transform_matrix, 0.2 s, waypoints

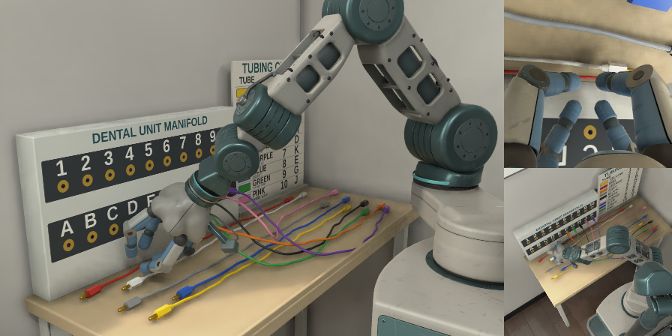R 568 187 867, 65 17 -74, 33 82 47, 32, tips 0 -25 157, 26 0 157, 0 25 157, -25 0 157. Camera -70 745 1212, 58 -79 -23, -81 -59 -1
matrix: -0.688 0.330 0.646 0.568 0.552 0.816 0.171 0.187 -0.471 0.475 -0.744 0.867; gripper: 0.032; thumb: 0.000 -0.025 0.157; index: 0.026 0.000 0.157; middle: 0.000 0.025 0.157; ring: -0.025 0.000 0.157

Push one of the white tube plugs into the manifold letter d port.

matrix: -0.821 0.077 0.565 0.565 0.332 0.870 0.364 0.188 -0.464 0.486 -0.740 0.875; middle: 0.000 0.026 0.157
